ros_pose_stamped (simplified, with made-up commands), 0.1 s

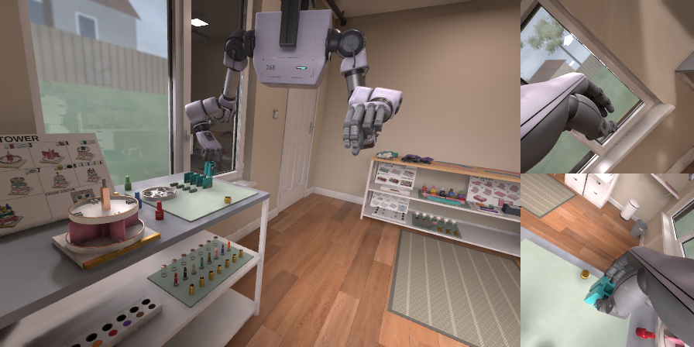R 195 -255 169, -11 -15 -98, 32 93 -17, 30, tips 15 24 124, 22 69 126, 5 69 125, -12 43 56, -28 40 51. L 505 257 336, 56 -10 -82, -73 42 -54, 15, tips 15 -32 125, 22 -62 125, 5 -62 126, -11 -40 66, -27 -38 59. Base. Camera 1073 212 390, -93 -27 -24, -29 95 8
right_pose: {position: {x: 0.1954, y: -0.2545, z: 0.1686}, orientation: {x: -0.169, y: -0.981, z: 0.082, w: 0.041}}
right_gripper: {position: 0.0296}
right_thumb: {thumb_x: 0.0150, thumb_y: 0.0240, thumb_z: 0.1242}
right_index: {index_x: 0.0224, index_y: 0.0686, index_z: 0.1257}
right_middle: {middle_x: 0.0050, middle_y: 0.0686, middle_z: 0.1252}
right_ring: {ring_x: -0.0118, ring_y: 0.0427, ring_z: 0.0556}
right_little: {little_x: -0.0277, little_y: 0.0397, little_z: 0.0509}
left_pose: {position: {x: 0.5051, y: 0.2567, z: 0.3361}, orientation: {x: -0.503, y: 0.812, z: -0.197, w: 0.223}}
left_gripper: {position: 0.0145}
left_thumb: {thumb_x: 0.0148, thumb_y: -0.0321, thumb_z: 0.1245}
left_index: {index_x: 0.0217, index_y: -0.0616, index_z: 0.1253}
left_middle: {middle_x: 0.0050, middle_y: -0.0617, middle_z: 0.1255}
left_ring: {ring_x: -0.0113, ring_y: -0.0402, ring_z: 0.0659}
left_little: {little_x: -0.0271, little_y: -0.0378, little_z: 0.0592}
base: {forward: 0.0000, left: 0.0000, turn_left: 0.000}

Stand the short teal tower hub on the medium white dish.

right_pose: {position: {x: 0.2391, y: -0.2658, z: 0.1795}, orientation: {x: -0.250, y: -0.965, z: 0.071, w: 0.033}}
right_gripper: {position: 0.0146}
right_thumb: {thumb_x: 0.0190, thumb_y: 0.0546, thumb_z: 0.1133}
right_index: {index_x: 0.0214, index_y: 0.0508, index_z: 0.1205}
right_middle: {middle_x: 0.0050, middle_y: 0.0540, middle_z: 0.1199}
right_ring: {ring_x: -0.0117, ring_y: 0.0428, ring_z: 0.0555}
right_little: {little_x: -0.0273, little_y: 0.0394, little_z: 0.0517}
left_pose: {position: {x: 0.5048, y: 0.2568, z: 0.3360}, orientation: {x: -0.503, y: 0.812, z: -0.197, w: 0.223}}
left_thumb: {thumb_x: 0.0147, thumb_y: -0.0322, thumb_z: 0.1245}
left_index: {index_x: 0.0223, index_y: -0.0623, index_z: 0.1255}
left_middle: {middle_x: 0.0050, middle_y: -0.0617, middle_z: 0.1256}
left_ring: {ring_x: -0.0116, ring_y: -0.0408, ring_z: 0.0654}
left_little: {little_x: -0.0275, little_y: -0.0383, little_z: 0.0591}
base: {forward: -0.0001, left: 0.0000, turn_left: 0.000}
